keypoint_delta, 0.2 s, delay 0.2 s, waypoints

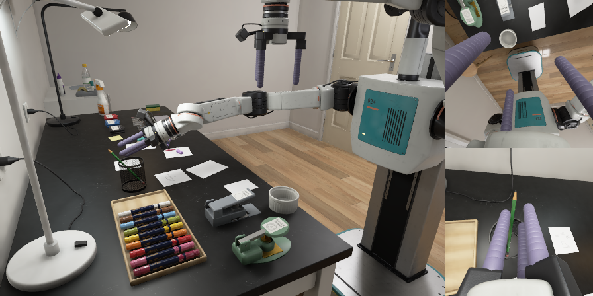R -322 354 885, -89 42 -16, -45 -79 42, 28. L 134 115 809, 0 100 0, -44 0 90, 116. Camera 488, 0 36 93, 100 0 0

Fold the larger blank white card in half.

R514491503 L500500500500500500500501500
